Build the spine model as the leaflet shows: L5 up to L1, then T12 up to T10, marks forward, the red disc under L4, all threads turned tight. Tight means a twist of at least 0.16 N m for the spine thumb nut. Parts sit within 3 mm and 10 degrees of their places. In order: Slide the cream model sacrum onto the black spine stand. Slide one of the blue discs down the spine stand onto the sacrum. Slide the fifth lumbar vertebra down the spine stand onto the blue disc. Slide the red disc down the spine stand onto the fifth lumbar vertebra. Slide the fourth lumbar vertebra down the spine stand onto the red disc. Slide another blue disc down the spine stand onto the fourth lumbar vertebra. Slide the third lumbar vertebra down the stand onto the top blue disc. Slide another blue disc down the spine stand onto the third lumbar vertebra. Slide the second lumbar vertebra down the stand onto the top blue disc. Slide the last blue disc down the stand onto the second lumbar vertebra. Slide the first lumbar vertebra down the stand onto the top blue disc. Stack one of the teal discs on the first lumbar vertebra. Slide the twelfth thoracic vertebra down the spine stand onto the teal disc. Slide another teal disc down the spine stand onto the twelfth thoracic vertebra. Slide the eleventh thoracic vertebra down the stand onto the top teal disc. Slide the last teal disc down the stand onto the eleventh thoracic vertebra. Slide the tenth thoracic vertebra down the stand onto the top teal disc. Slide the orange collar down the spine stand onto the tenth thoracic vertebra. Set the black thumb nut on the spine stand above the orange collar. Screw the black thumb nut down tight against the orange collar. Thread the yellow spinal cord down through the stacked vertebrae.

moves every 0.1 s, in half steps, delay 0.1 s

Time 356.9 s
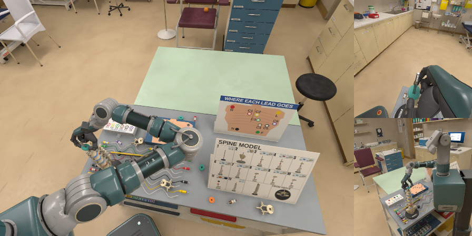C554 R395669330488587451403500523019t517523606i517570608m506545564r490542557l478541552e500642321

R498534499t499505498i501492497e503508493
R498512499t500506498i501491497m500500499r500501499e500508496
R498504499500500500500t500504499i501494498e501506496
Ri501493498e501508496
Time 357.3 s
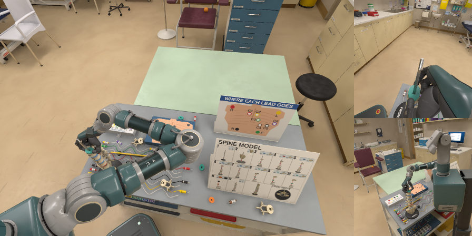C554 R396675330488587452403500523019t517523606i517569607m506545563r490543556l479542551e501643320

Rt499505498
Rt499506498i501491497
Rt499505499i501493498
Rt500501500i500497499
R499498497t500499500i500501500
Rt500498500i500501500
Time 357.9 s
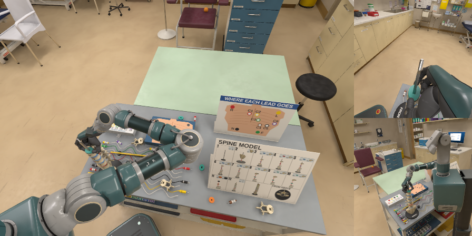C554 R395675331488587452403500523019t518524607i517570608m506545563r490543556l479542551e500643320

R501496498t500497500i500501500
R502490505t500497500i500501500
R503482514t499495500i500505499m500500502r500499501l500499501
R505468530i499505499m500499506r500500503l500500503
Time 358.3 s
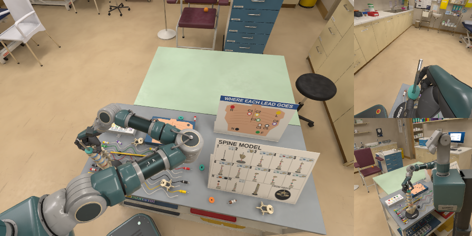C554 R396674331488587452403500523023t518521607i517573608m506545563r490543556l479542551e500643320

R509458542m500498507r500498505l500498505
R512454550t499499500i499501500m500499507r500499503l500499503
R513456548m500500505r500497504l501498504
R509464536r500498504
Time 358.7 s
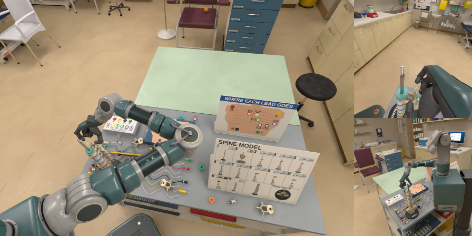C554 R398667340488587452403500523028t516517607i516577607m506543570r490541561l478540555e500638323

R504474521m500500502l501499503
R501488507m500500501r500500502l500500502
hold
Rr500501501
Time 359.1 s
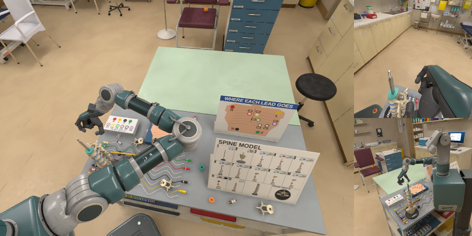C554 R399662346488587452403500523029t516517607i516577607m506543574r490539565l479539559e499632325

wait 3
R499500497
hold
hold
R497496497
R497486497e501488498
R499470497e501472498
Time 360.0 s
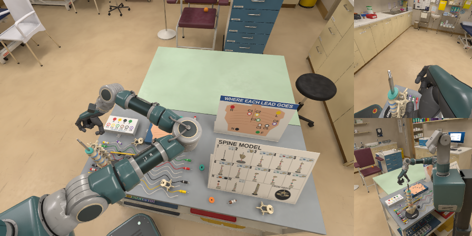C554 R399661346488587451403500523029t516517607i516577607m506543574r490540566l479539560e499631325

R499456497e501460498
R500446496e500456500
R499444497e500458500
R499456497e500466500
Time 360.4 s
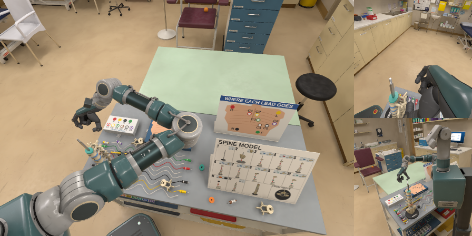C554 R399653346488587452403500523029t516517607i516577607m506543574r490540566l479539560e499624325

R499464497e501472498
R499466497e501472498
R499464497e501470498
R499464497e501470498
